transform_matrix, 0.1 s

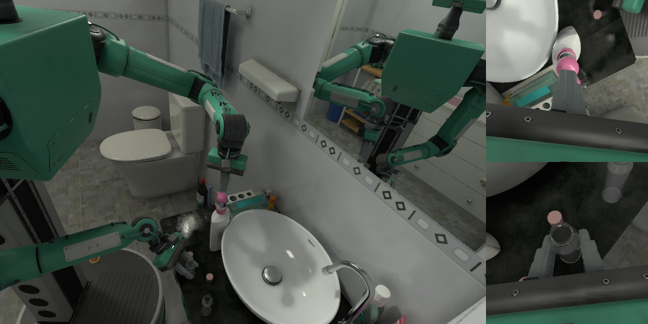R 432 -95 53, 71 -22 -67, -31 -95 -2, 30. L 514 45 297, -2 -7 -100, -97 26 0, 0. Base. Camera 487 -559 852, 10 80 -60, 99 -3 13
right matrix: 0.633 -0.308 0.710 0.432 -0.221 -0.951 -0.217 -0.095 0.742 -0.020 -0.670 0.053; gripper: 0.030
left matrix: -0.261 -0.965 -0.024 0.514 -0.963 0.262 -0.068 0.045 0.072 0.005 -0.997 0.297; gripper: 0.000
base: 0.000 0.000 0.000

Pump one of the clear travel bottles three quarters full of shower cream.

right matrix: 0.637 -0.292 0.713 0.432 -0.209 -0.956 -0.204 -0.080 0.742 -0.019 -0.671 0.084; gripper: 0.024
left matrix: -0.261 -0.965 -0.023 0.514 -0.963 0.262 -0.068 0.045 0.072 0.005 -0.997 0.297
